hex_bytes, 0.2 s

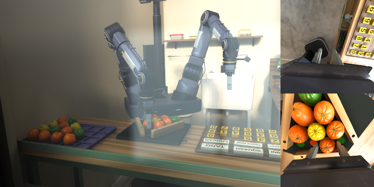R 18 391 1183, 0 100 0, 14 0 -99, 62. L 464 261 1348, 0 100 0, -30 0 -95, 36. Base. Camera 443, -1 20 98, 100 5 0

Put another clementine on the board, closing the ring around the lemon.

7FF7FC78F8008008006FE800800800800800800ABC800800800
